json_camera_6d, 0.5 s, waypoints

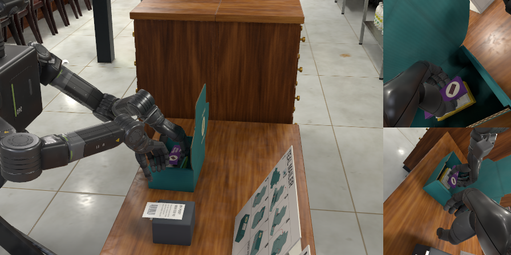R -120 139 1564, 25 90 37, 21 -42 88, 41, tips 15 19 125, 21 74 125, 4 75 125, -13 75 122, -28 77 109. L -60 99 1757, 3 85 53, -98 -6 16, 35, tips 15 -21 124, 21 -70 125, 4 -71 126, -12 -68 121, -27 -67 109. Base. Camera 929, 0 -90 -43
{"right": {"position": [-0.120, 0.139, 1.564], "rotation": [-0.946, 0.139, 0.292, 0.211, -0.420, 0.882], "gripper": 0.041, "thumb": [0.015, 0.019, 0.125], "index": [0.021, 0.074, 0.125], "middle": [0.004, 0.075, 0.125], "ring": [-0.013, 0.075, 0.122], "little": [-0.028, 0.077, 0.109]}, "left": {"position": [-0.060, 0.099, 1.757], "rotation": [-0.172, 0.526, -0.833, -0.984, -0.063, 0.164], "gripper": 0.035, "thumb": [0.015, -0.021, 0.124], "index": [0.021, -0.070, 0.125], "middle": [0.004, -0.071, 0.126], "ring": [-0.012, -0.068, 0.121], "little": [-0.027, -0.067, 0.109]}, "base": [0.000, 0.000, 0.000]}

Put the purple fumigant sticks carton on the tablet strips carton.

{"right": {"position": [-0.120, 0.139, 1.564], "rotation": [-0.946, 0.139, 0.292, 0.211, -0.419, 0.883], "gripper": 0.040, "thumb": [0.015, 0.019, 0.125], "index": [0.021, 0.074, 0.125], "middle": [0.004, 0.074, 0.125], "ring": [-0.013, 0.075, 0.122], "little": [-0.028, 0.077, 0.109]}, "left": {"position": [-0.059, 0.119, 1.766], "rotation": [-0.174, 0.531, -0.829, -0.984, -0.075, 0.159], "gripper": 0.021, "thumb": [0.015, -0.035, 0.121], "index": [0.021, -0.063, 0.124], "middle": [0.004, -0.065, 0.124], "ring": [-0.013, -0.069, 0.122], "little": [-0.027, -0.067, 0.109]}, "base": [0.000, 0.000, 0.000]}
